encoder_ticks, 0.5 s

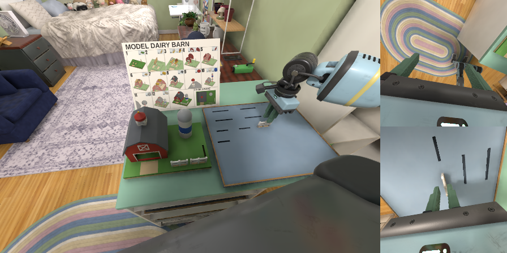R joints 113 75 -88 103 -92 87 -51, 467 -447 73, 0 0 -100, 98 -18 0, 18. L joints 150 78 -105 119 103 -100 41, 403 397 206, 0 0 -100, 0 -100 0, 110. Torso joints 378. Base. Head -18 50. Camera 198 -24 476, 61 -20 -77, -31 -95 0
3337,2903,1049,3224,1001,3037,1465,18,3759,2937,848,3397,3219,908,2512,110,378,0,0,2048,1843,2616

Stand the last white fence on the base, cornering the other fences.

3325,2901,1047,3214,992,3028,1458,18,3758,2937,847,3397,3219,908,2512,110,378,0,0,2048,1843,2616
